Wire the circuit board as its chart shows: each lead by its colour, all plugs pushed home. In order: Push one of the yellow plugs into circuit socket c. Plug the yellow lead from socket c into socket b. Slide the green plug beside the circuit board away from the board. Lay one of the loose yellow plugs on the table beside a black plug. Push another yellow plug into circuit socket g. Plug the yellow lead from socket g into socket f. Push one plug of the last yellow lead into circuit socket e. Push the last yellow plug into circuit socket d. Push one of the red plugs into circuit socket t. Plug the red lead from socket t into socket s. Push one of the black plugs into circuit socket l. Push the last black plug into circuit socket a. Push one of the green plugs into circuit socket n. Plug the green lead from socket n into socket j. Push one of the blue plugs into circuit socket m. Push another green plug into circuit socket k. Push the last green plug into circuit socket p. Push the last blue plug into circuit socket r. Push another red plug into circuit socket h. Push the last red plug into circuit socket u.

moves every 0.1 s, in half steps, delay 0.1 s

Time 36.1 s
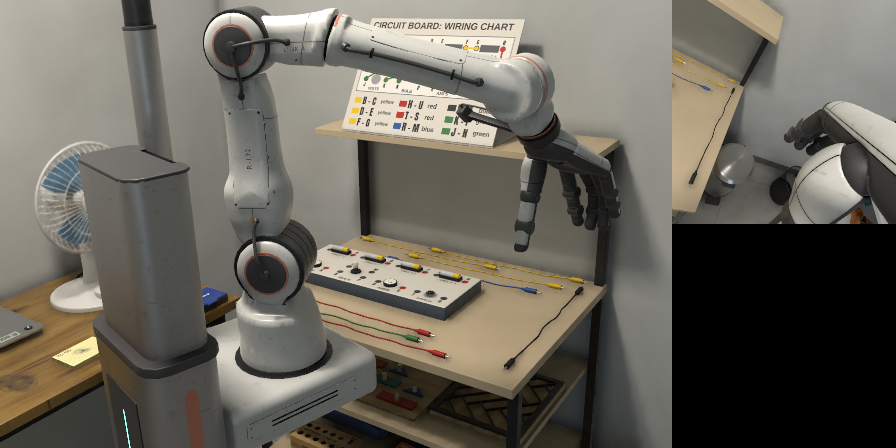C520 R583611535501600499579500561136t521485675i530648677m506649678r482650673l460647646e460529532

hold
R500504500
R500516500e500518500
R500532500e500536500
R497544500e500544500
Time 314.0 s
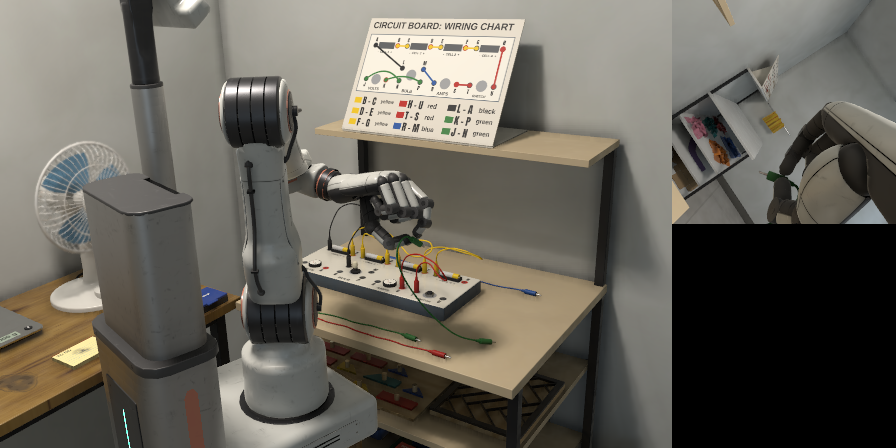C520 R525627575548571448579439491000t524551655i526578657m510564590r486561580l469559573e467552515

R425500575495462515500
R424498577495462515500
R424498577495460512500
R425498575495458509500
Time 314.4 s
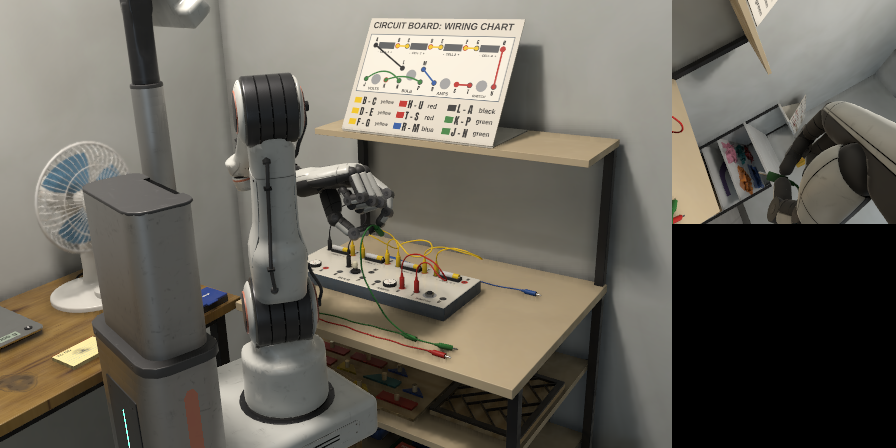C520 R509627593557572460581445518000t524552655i526578657m510564590r486561580l469559573e470552518

R423498574497458510500
R422498573497458510500
R419498576495456509500
R419498576495456506500
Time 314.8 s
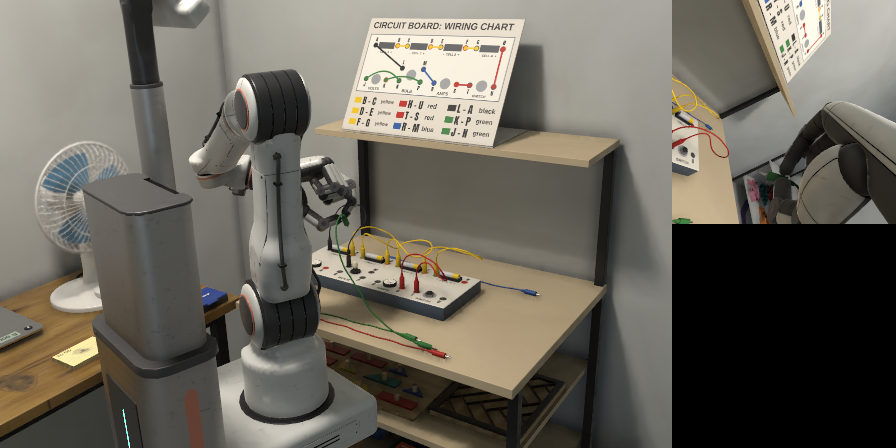C520 R492627610565572476573449545000t524552655i526578657m510564590r486561580l469559573e471551523

R421500574496456505500
R423502574496454505500
R424504577496452505500
R426508576496452505500
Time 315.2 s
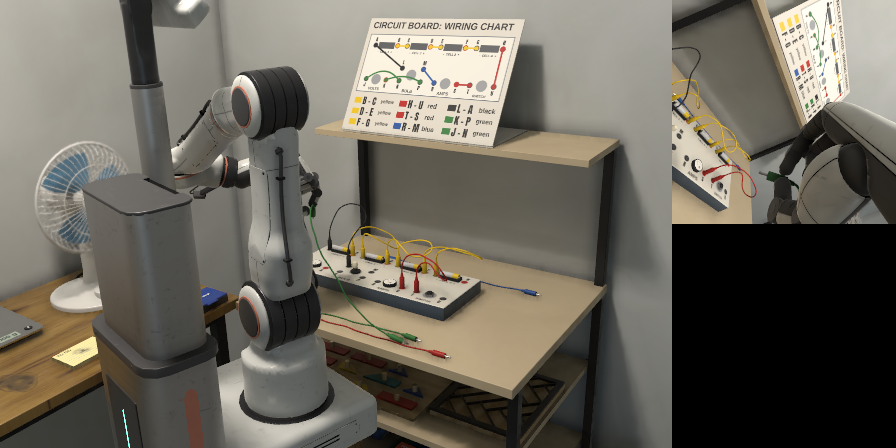C520 R476627627569572494554453569000t524552655i526578657m510564590r486561580l469559573e469551527

R432514579493452502500
R444522581493450499500
R465538581490452497500
R493556579488454495500
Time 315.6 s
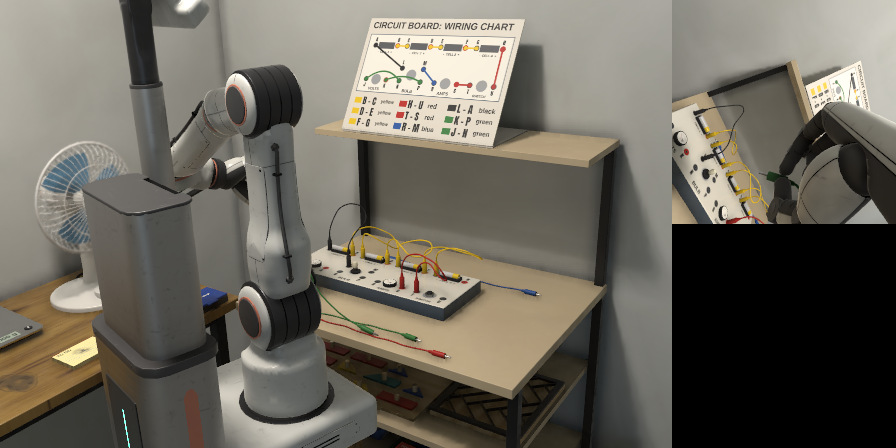C520 R464634648571569514523459588000t524552655i526578657m510564590r486561580l469559573e466551531

R520568572485456495500
R539576562484460494500
R549576553482466493500
R556580548481468494500
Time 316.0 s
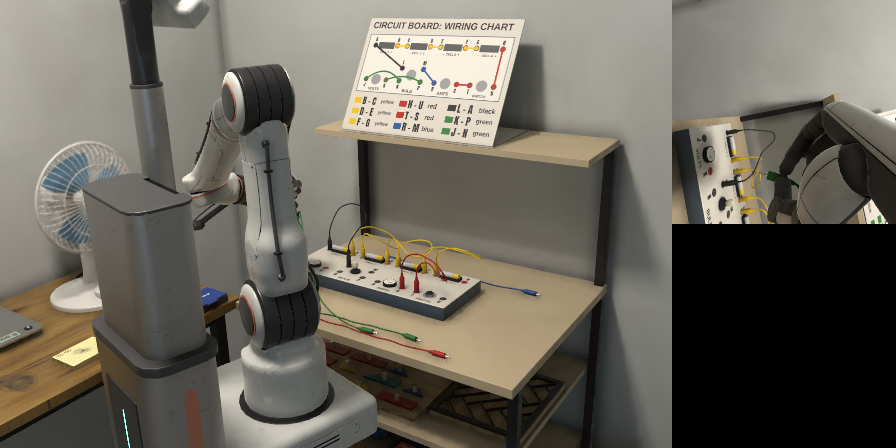C520 R471648661571568521499471596000t524552655i526579657m510564590r486561580l469559573e464551537

R560576544480470496500
R564574536480470496500
R563568528480472496500
R557560520480476499500
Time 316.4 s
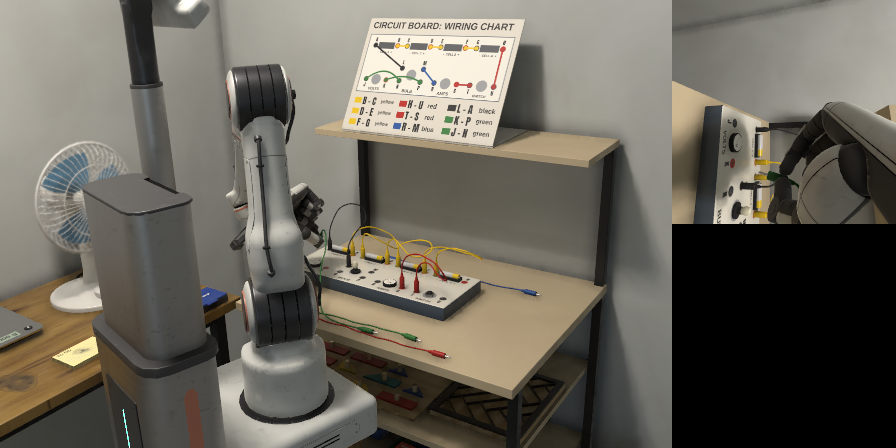C520 R485664670569568524478488597000t524552655i526579657m510564590r486561580l469559573e464552546

R548548515484480500500
R541540511487484500500
R529526506490488499500
Rt501510496i502490495
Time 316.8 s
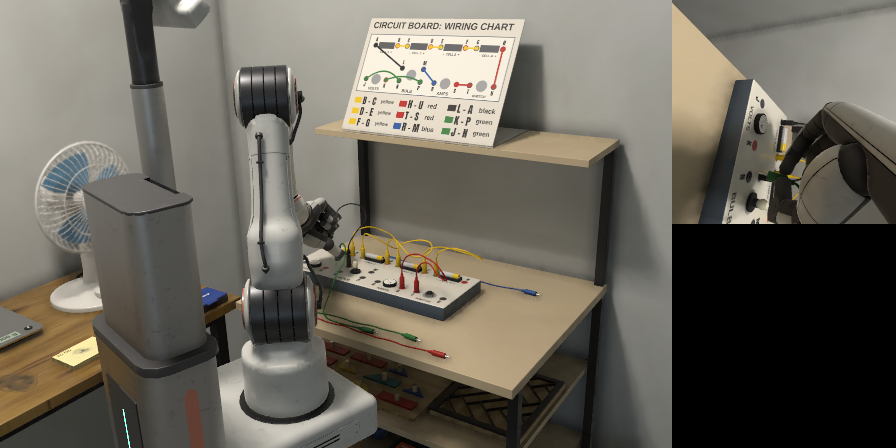C520 R493673673567570524467500594000t524552655i526579657m510564590r486561580l469559573e466554552

hold
Rt501509496i502492495m500501499
Rt501506497i501494497l501500499
Rt501505498i501495498l501500500
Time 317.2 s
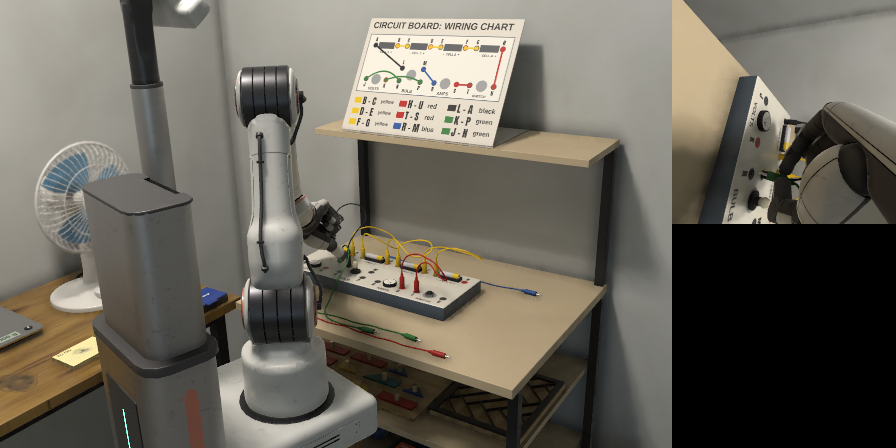C520 R493673673567570524466500594000t524552655i526578657m510564589r486561579l469559572e466553552

R501500498m500499501
R504504495r499500501
R507512492
R507514495
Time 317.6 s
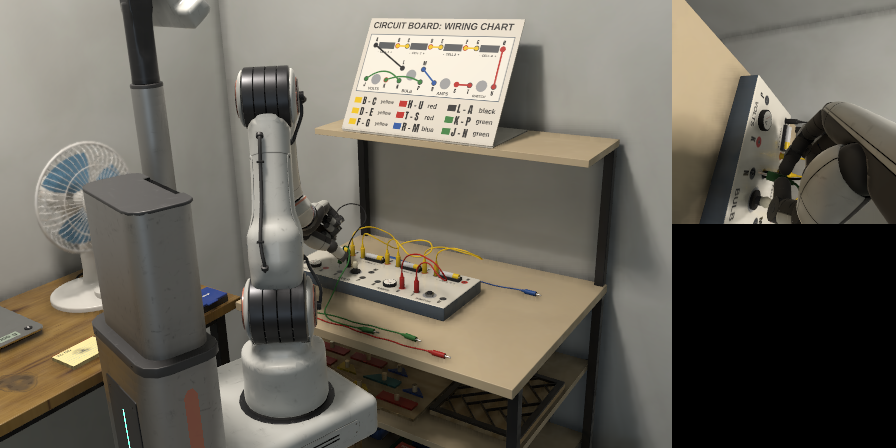C520 R494675672567570524466500594000t525552655i526578658m510563590r485561580l469559573e466554553

R509510502
R509506508
R508504509
R502502501
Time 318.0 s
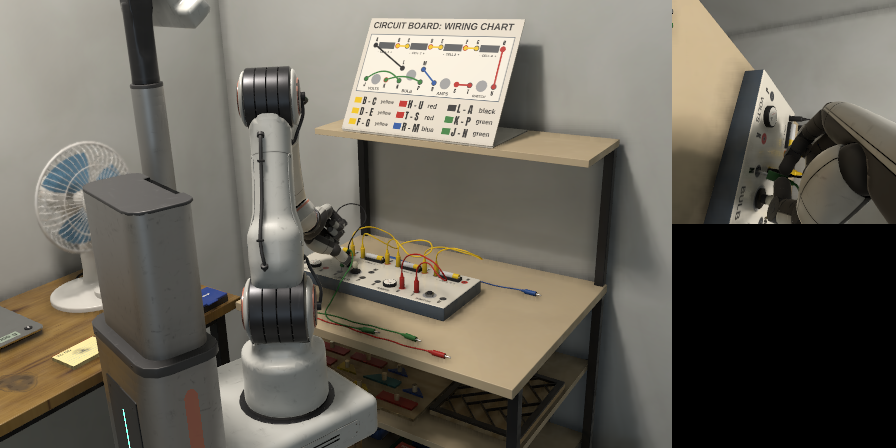C520 R496677674567570524466500594000t525552655i526578658m510563590r485561580l469559573e467554556

R494498492
R486496488
R485498490
R488502492i501495497
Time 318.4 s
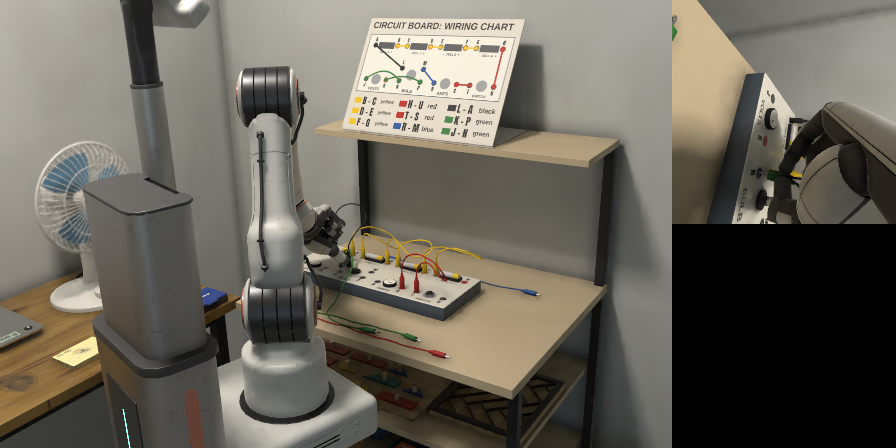C520 R493677672567570524466500594000t524552655i526578658m510563590r485561580l469559573e466554554

R490504494t501506497i501494496r500500499
R492504493t501504498i501495497
hold
R500502497t501505498
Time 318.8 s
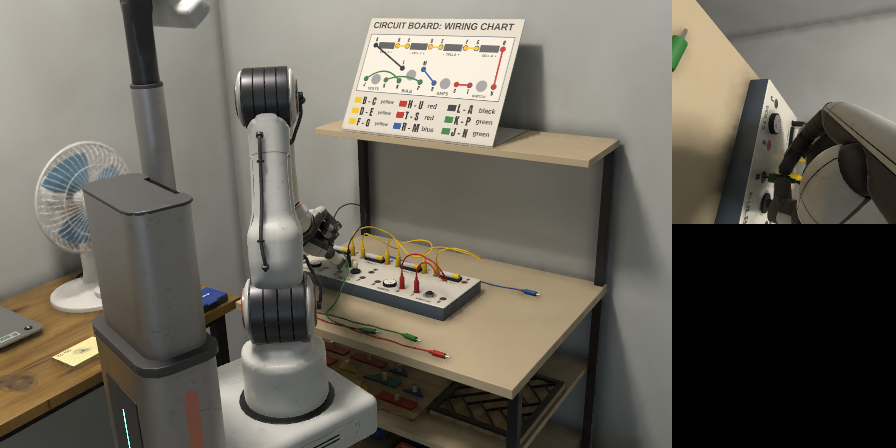C520 R492678671567570524466500594000t524552655i527578657m510563590r485561580l469559573e466554554

Ri500495497
hold
Rt501506497i501494496
Ri501494497
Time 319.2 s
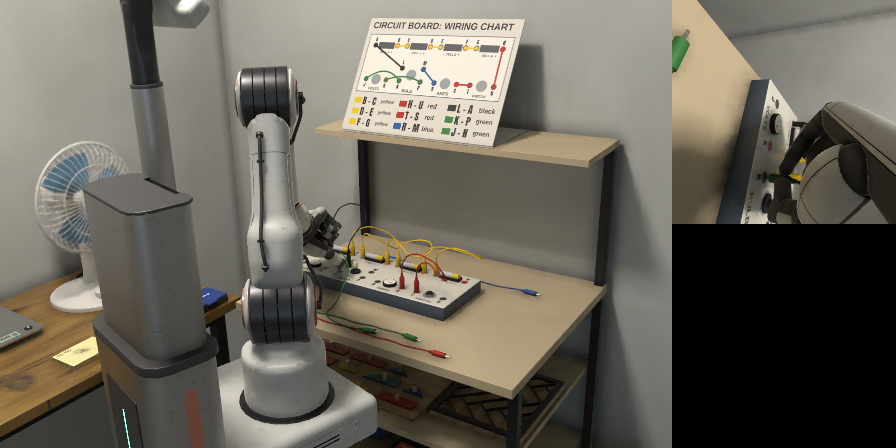C520 R492678671567570524466500594000t524552655i526578657m510563590r485561580l469559573e466554555

R503502500t501509496i502491495
R503506500t501510496i502490495
R501508498t501511495i502489494
R501504498t502512494i502488493
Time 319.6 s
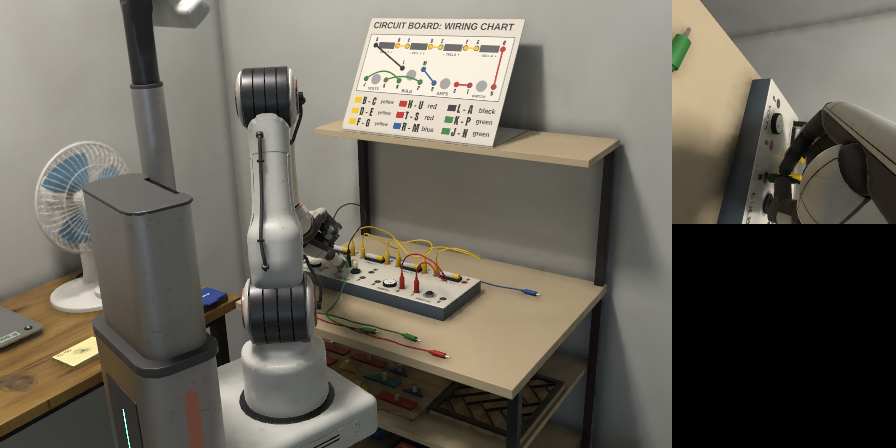C520 R492679672567570524466500594000t524552655i526578657m510563590r485561580l469559573e466554556

R501500498t501505498i501494497
R501498498t501500500i501500500
R507494498507500504500t500499500i500501500
R514488499516500506500t500498500i500502500
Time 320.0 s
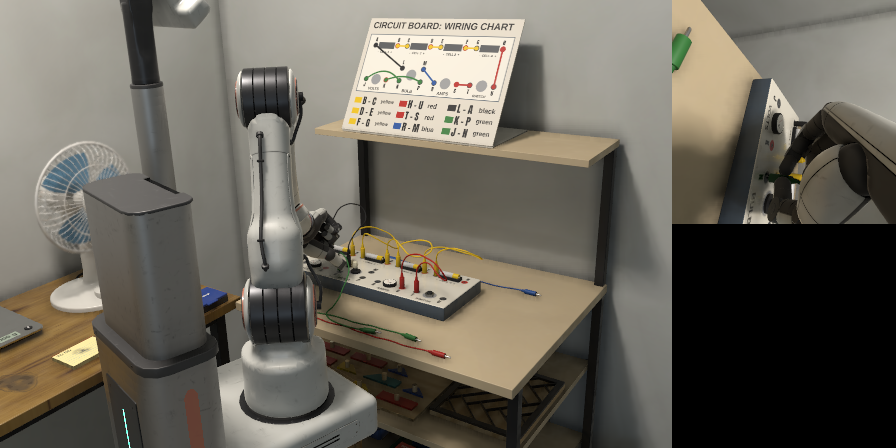C520 R492678672566570526466498594000t524552655i526579657m510563590r485561580l469559573e466554555

R515488497520500507500t500497500i500503500
R508492499519500506500t500496500i500504500
R501498498513500503500
Rt500499500i499503500m500500502r500499501l500499501
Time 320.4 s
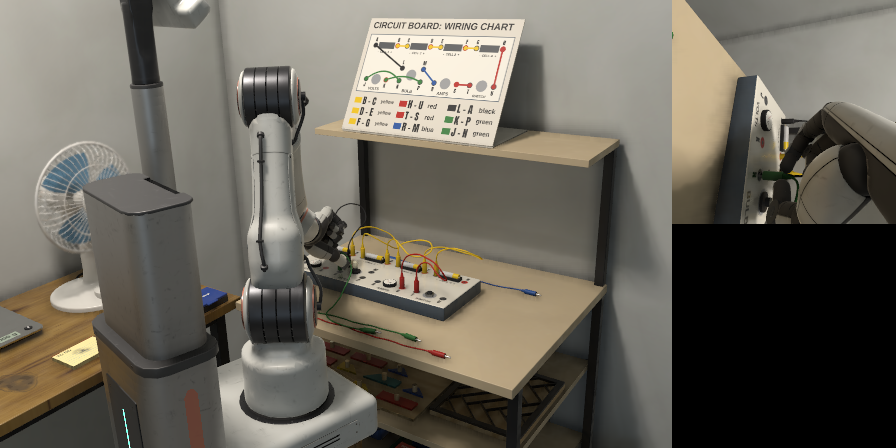C520 R494677672563569534466484593004t524548655i526583657m510563590r485561580l469559573e467554554

Rt500501500m500499508r500499502l501497504
Rt500503499i500498499m499498515r500497514l501496510
Rt500507499i500494499m499499513l501498511
Rt500505500
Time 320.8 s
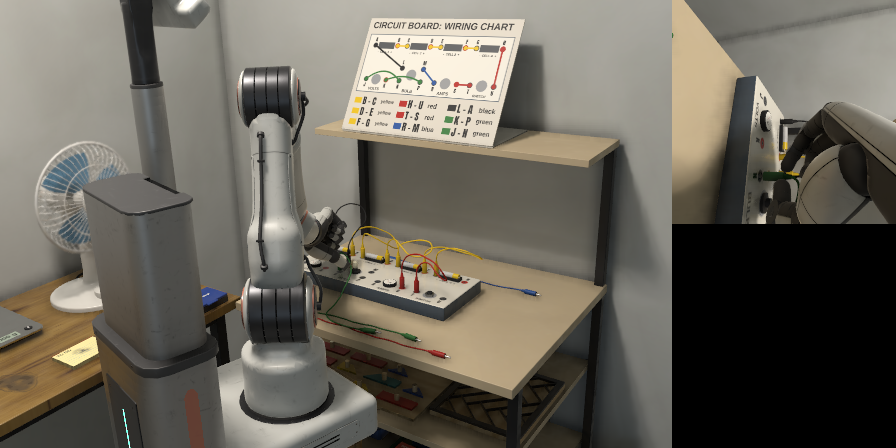C520 R494677672563569535466484593000t524551654i526582657m509561603r486557591l469555582e467554554

Rt500504500i500495500
Rt501504498i501494497m500501500r500500499l501500500
Rt502512494i503487493m500500496r500500496l501500496
Rt503520489i504480488m500500495
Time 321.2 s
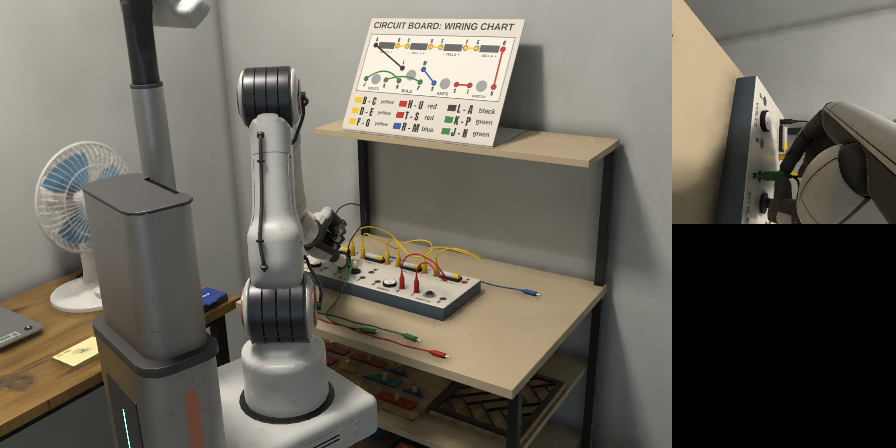C520 R494677672563569535466484593000t524553654i526580657m509562604r486557592l470556583e467554554

R501502498i504480488m500500495r500500496l501501496
R501508498t503520489m500500495r500500496l501501496
R501512498i503481489m500500496r500501496
R501516498m500500496r500501496l500501497
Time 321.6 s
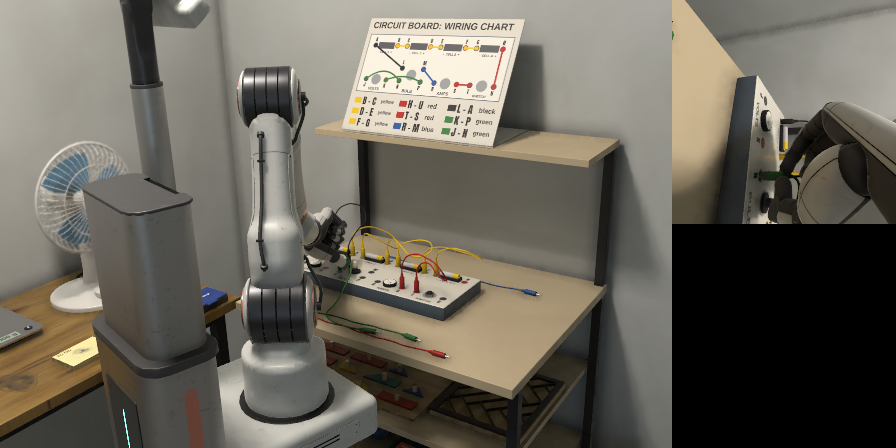C520 R494678672563569535467484593000t524553655i526578656m509562597r486557587l470557578e467554555

R501518498m500500496r500501496l500501497
R503516500m500500496r500501496l500501497
R503518500m500500496r500501496l500501497
R503518500
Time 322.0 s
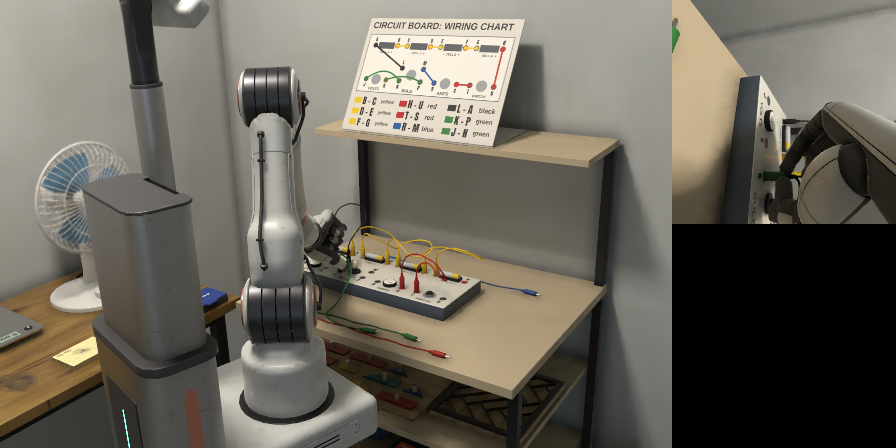C520 R494679672563569535467484593000t523553654i526578656m509562591r486559582l469559574e467555557

R504518498m500501497r500502498l500501498
R504518498
hold
Rm500501500r499502499
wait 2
R504508498t504520490i503482490
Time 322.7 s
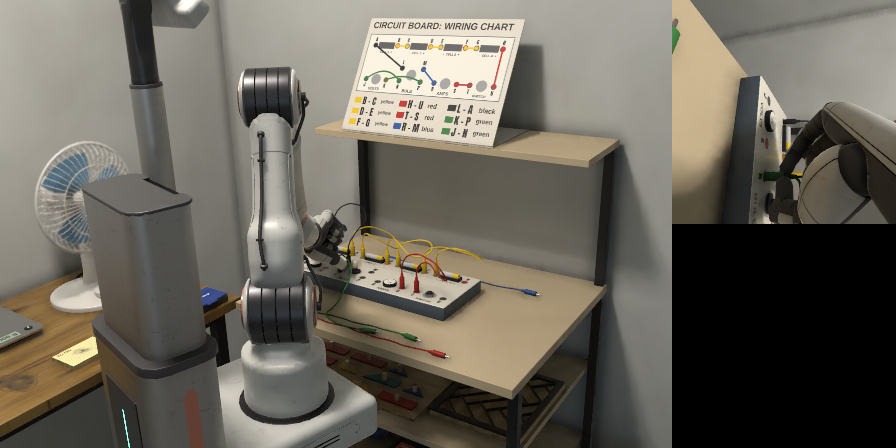C520 R494679672563569535467484593000t523553654i526578656m509564589r486561580l469559572e467555557

R503498500t503512494i502490494m500500503r500498503l501498503
R501498498500500500500t501500498i499502499m500497510r501495507l501498505
R500496497t500494500i496509500m500499510r500497512l501497510
R495484493t501493500i498510501m500500509l501498509
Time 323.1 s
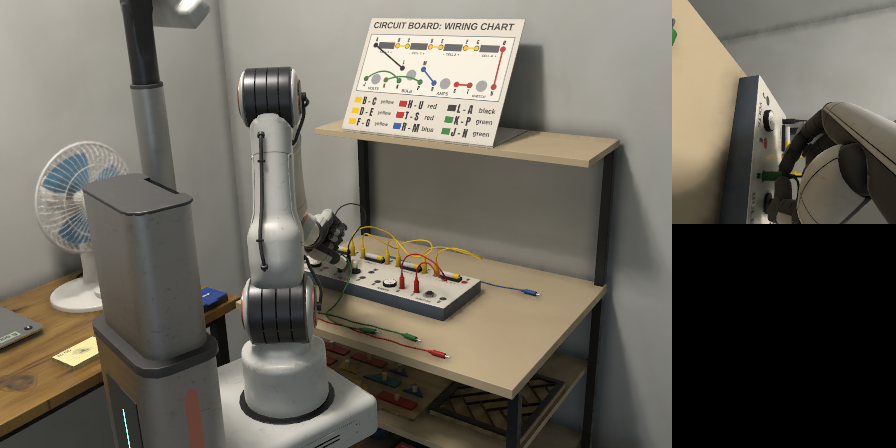C520 R494678672563570535467484593000t524551654i526582655m509561598r486557587l469557578e467554555

R488472492t500493501m500501506r500500506
R481458489t500497501i500502501m500500503r500500503
R478454486m500500503l500500501
R485466490t500501500i500499500
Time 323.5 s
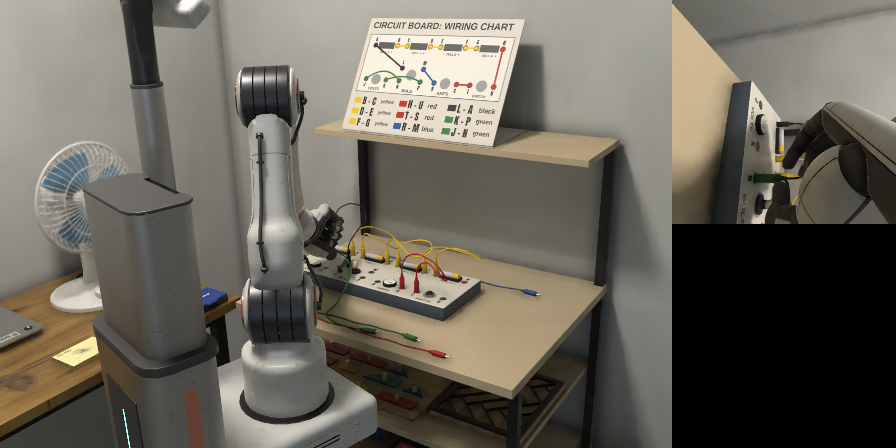C520 R490670670563569535466484593009t524545655i525589657m509562603r486557594l470555584e466552547

hold
hold
hold
hold
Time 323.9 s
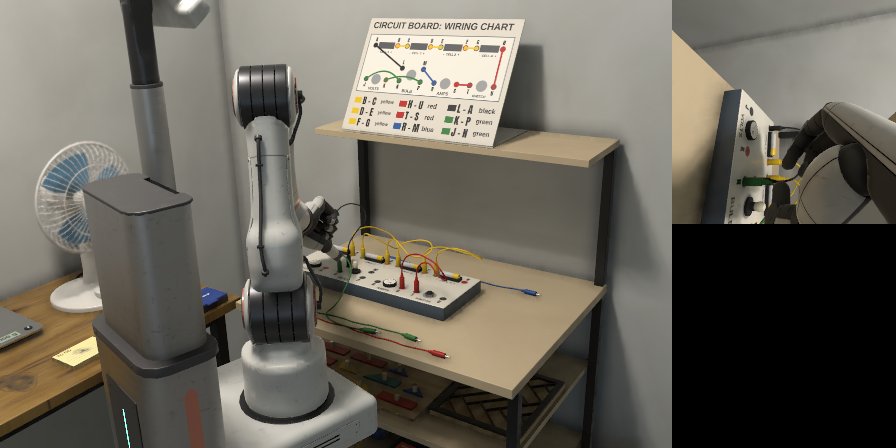C520 R490669670563569535467484593008t524546655i525588657m509562605r486557594l469555585e466552545

hold
hold
R504498498
hold
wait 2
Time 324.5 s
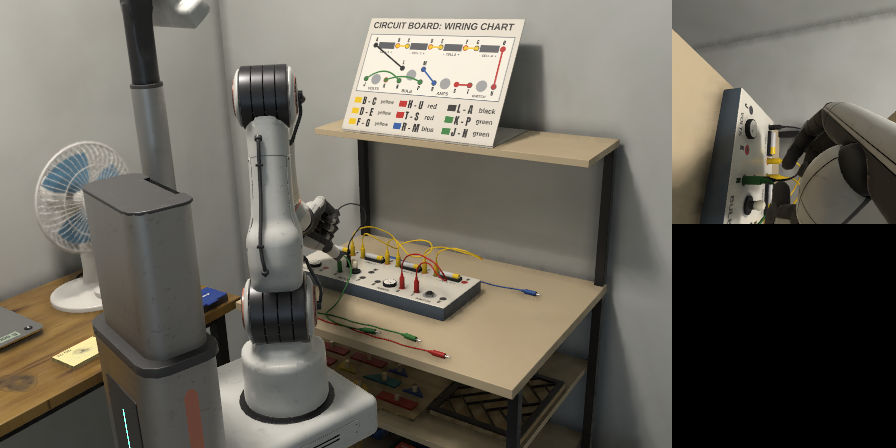C520 R490669670563569535467484593008t524546655i525588657m509562605r486557594l469555585e466552545

R482484493503504500500
R466468484506510502500
R457454473509520508500
R458450469512530513500
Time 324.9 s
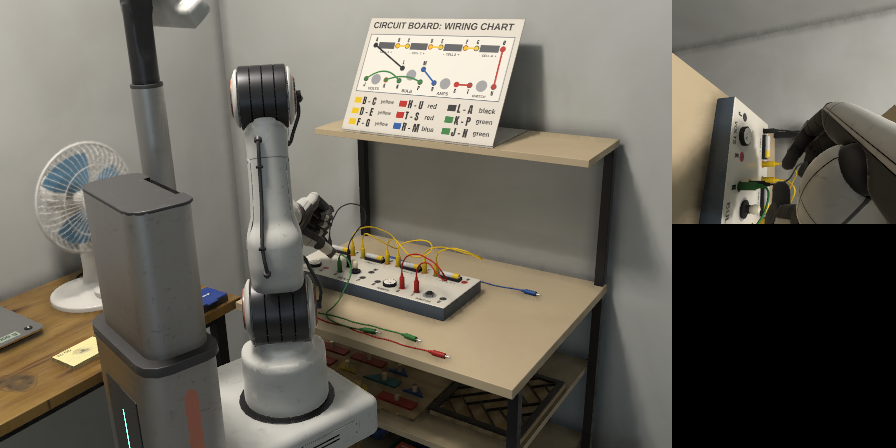C520 R483662666564570532478477595008t524546655i525588657m509562605r486557594l469555585e465551540

R472460468513536519500
R493476468510540522500
R508490470509540523500
R515498471510542522500
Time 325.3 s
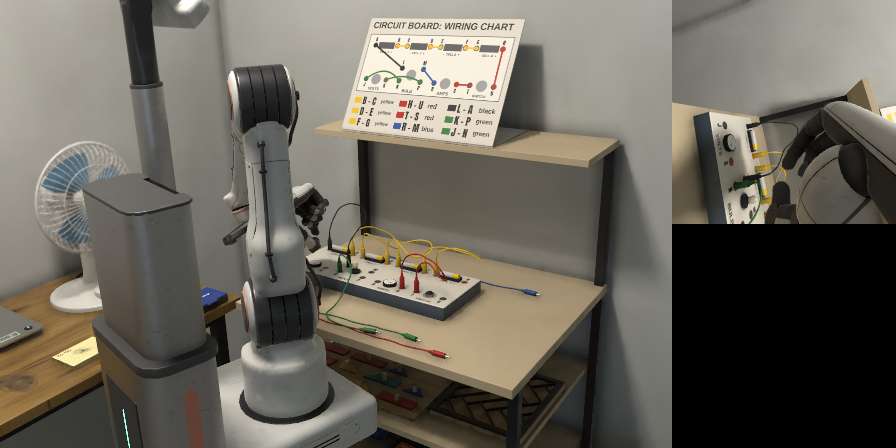C520 R481658659559577523505468595008t524546655i525588657m509562605r486557594l469555585e466551534

R519502469510544522500
R519504469510542522500
R519504469511542520500
R519506469511544520500
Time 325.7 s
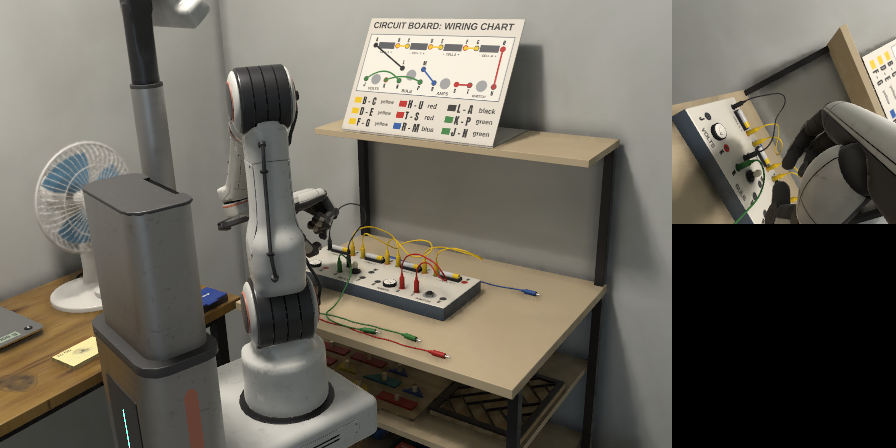C520 R484659652551585512540464585008t524546655i525588657m509562605r486557594l469555585e465551535

R519508469511544520500
R519508469513544519500
R517506467511544518500
R517506467511544515500
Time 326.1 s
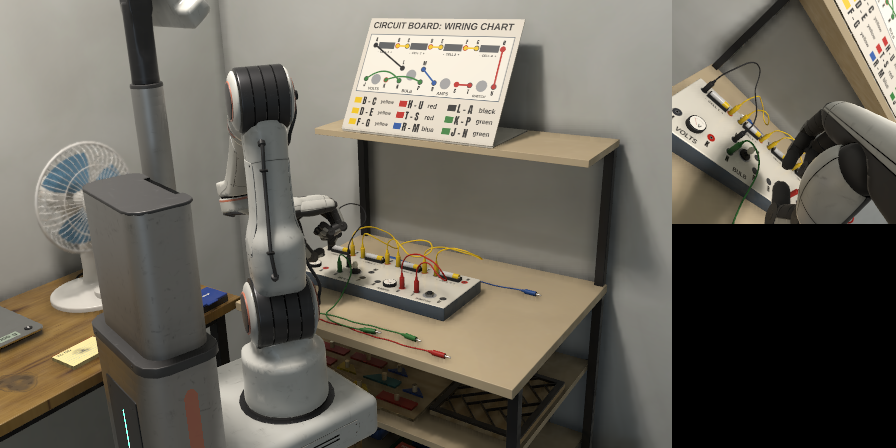C520 R487661645540591506569465563008t524546655i525588657m509562605r486557594l469555585e465551537

R517508467513546516500
R516508469514544515500
R515506468512544513500
R513506466511544512500
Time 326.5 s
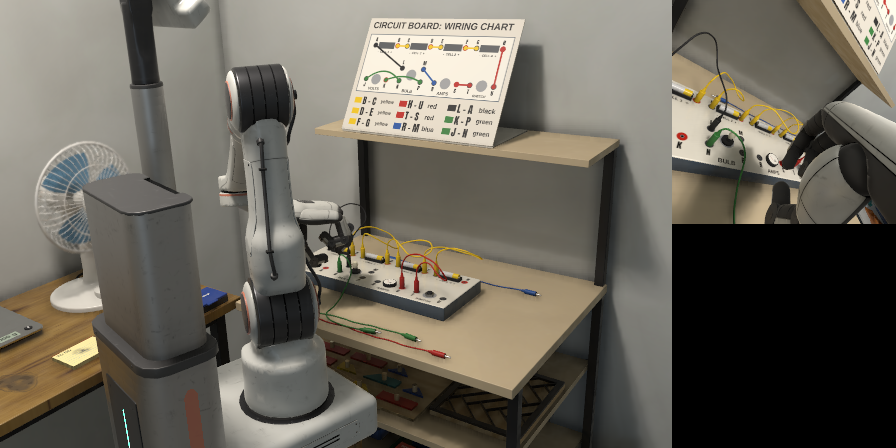C520 R489663638531595505589470533008t524546655i525588657m509562605r486557594l469555585e464551539

R513506469511546512500
R513506469512546510500
R510506469512546510500
R509506471511546509500
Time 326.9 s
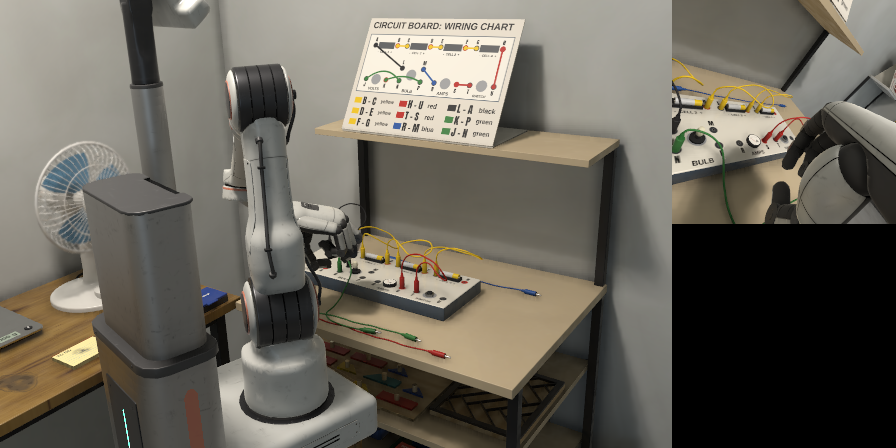C520 R491665631523597505597477498008t524546655i525588657m509562605r486557594l469555585e464552541

R509508471509546508500
R508510472509546508500
R508510472510548506500
R507512474510548506500
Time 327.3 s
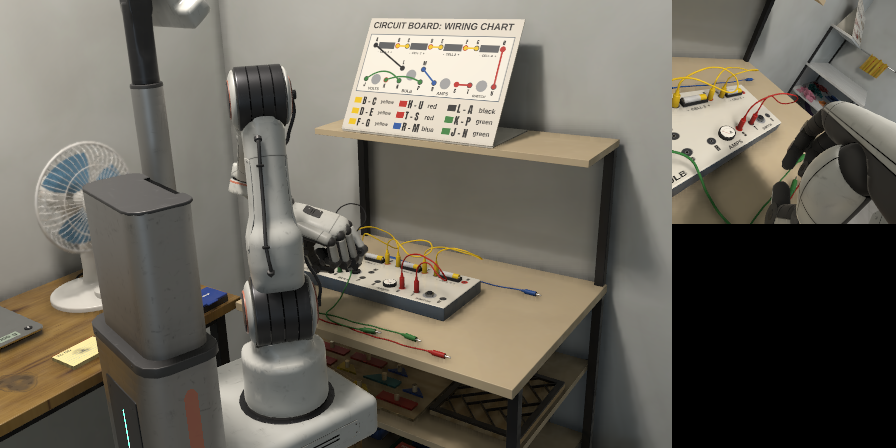C520 R492667626520598506591484463008t524546655i525588657m509562605r486557594l469555585e464552546

R505514475508548507500
R505516475506546505500
R504516477506546505500
R503516479507546504500
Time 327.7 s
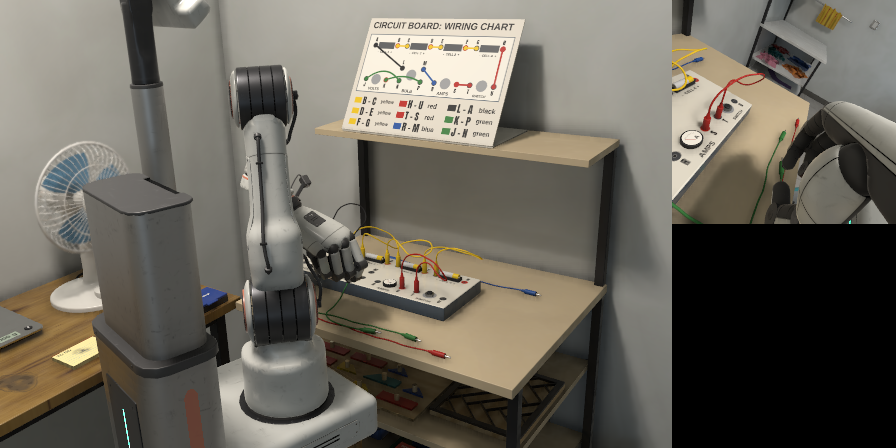C520 R493671620518598505573491432008t524546655i525588657m509562605r486557594l469555585e464553551

R503516481507548504500
R503518481506548505500
R503518481505548504500
R502518483505546504500
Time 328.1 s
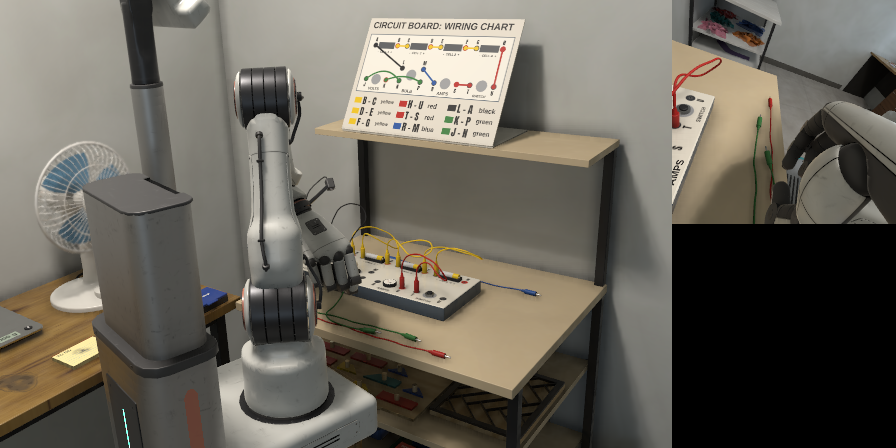C520 R493675616517598504543496410008t524546655i525588657m509562605r486557594l469555585e466555557

R500516484505546504500
R502516483503546503500
R502516486503548503500
R500514487503548503500
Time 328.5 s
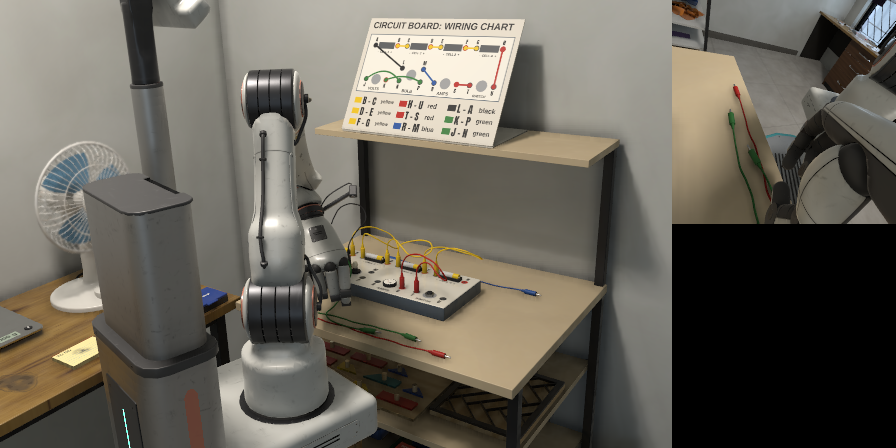C520 R493679613517599501508500400008t524546655i525588657m509562605r486557594l469555585e469556562

R500514487502546504500
R500514487502548504500
R502514489500546503500
R502514491500544503500
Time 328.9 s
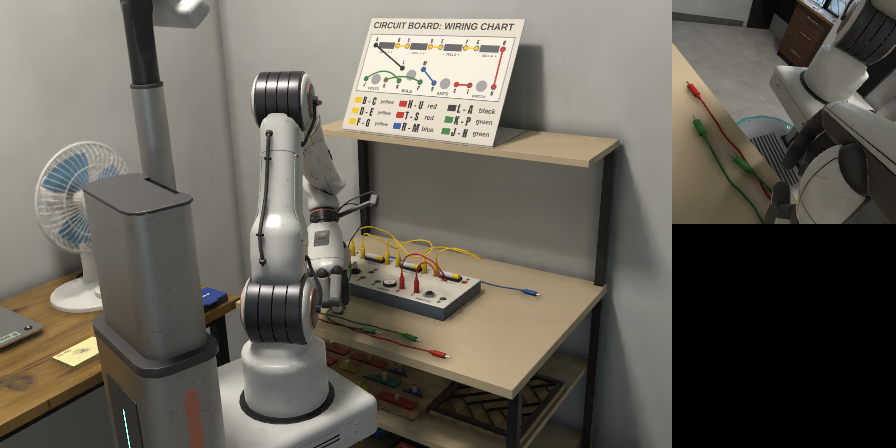C520 R493682611515599496472500404008t524546655i525588657m509562605r486557594l469555585e473558565

R502508494502526501500
R501500496502508501500
hold
hold
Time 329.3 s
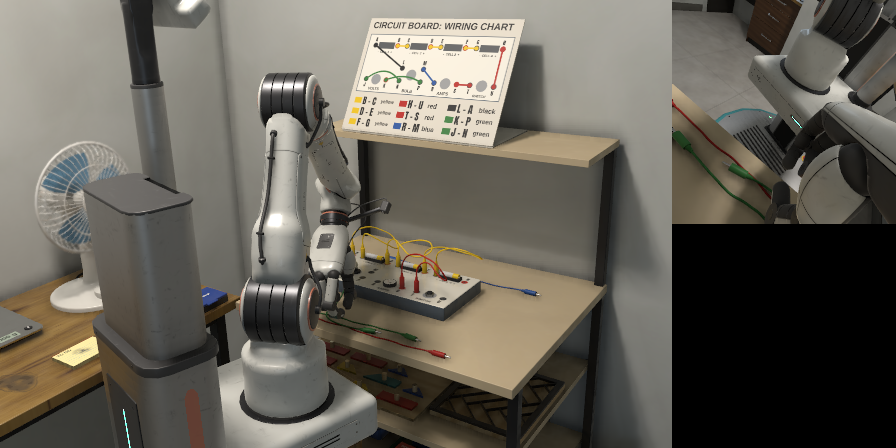C520 R493683610513599495460500408008t524546655i525588657m509562605r486557594l469555585e475558566

R522506490495500503500
R544512480490500505500
R551520478488500505500
R545526478486500507500
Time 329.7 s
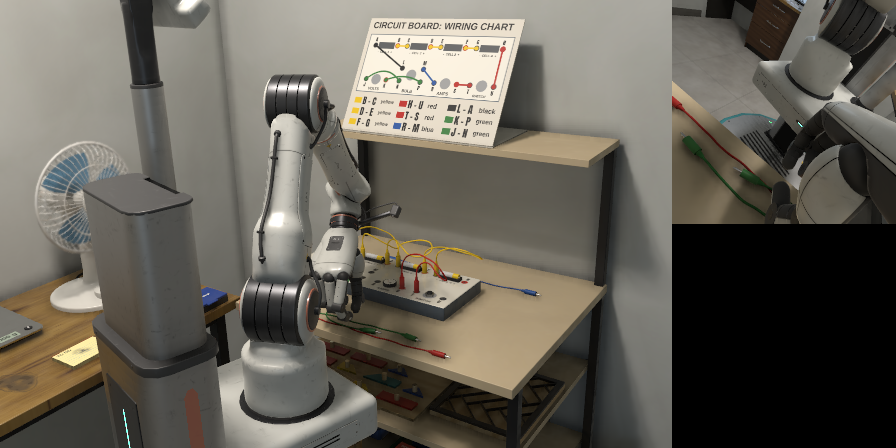C520 R502686606509599488461492408008t524546655i525588657m509562605r486557594l469555585e478561569

R540530481485500505500
R531530485488502505500
R518526492493500502500
R507520495
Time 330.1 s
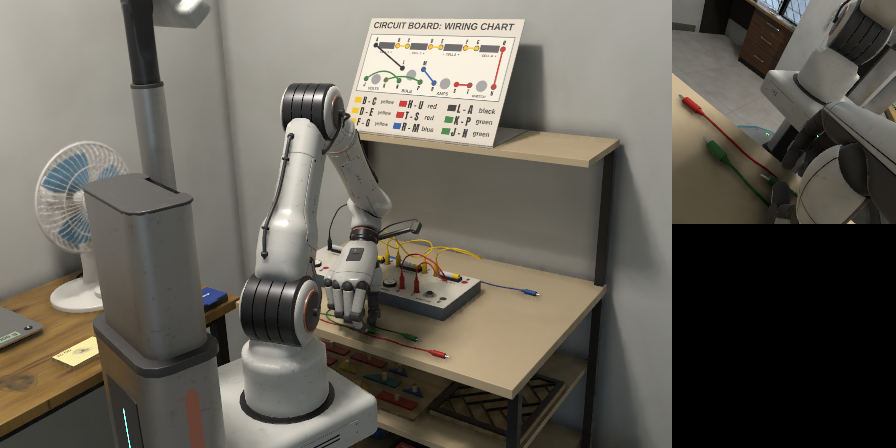C520 R507693603505598480461484410008t524546655i525588657m509562605r486557594l469555585e484566577

R500510497
R500502500
R505502507
R508502515
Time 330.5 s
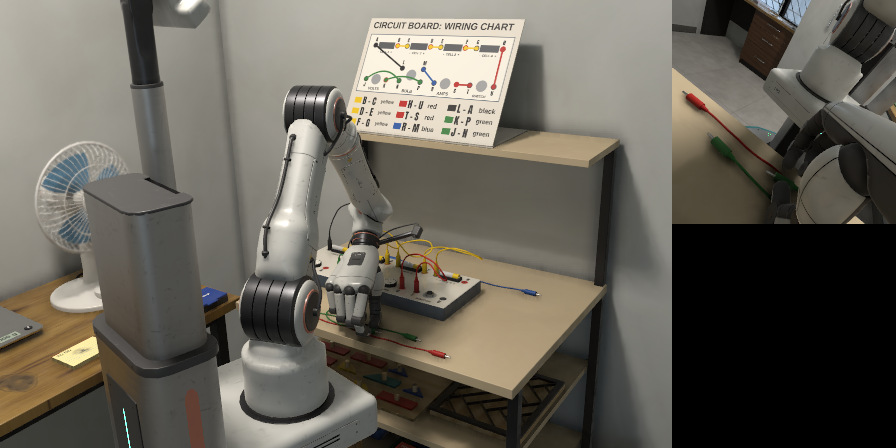C520 R507694604506598480461484409007t525547654i525588657m509562605r486557594l469555585e485567578

R510500519
R510500519t500497502
R510500516
R508500515
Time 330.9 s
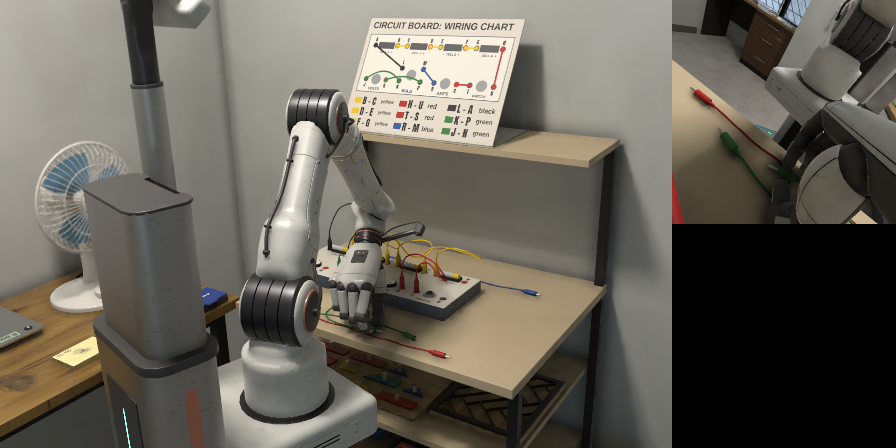C520 R509693608506598480461484410006t525548654i525588657m509562605r486557594l469555585e486569581

Rt499496502
R502500501
R498492496503498497500
R494480495504494493500t499495502
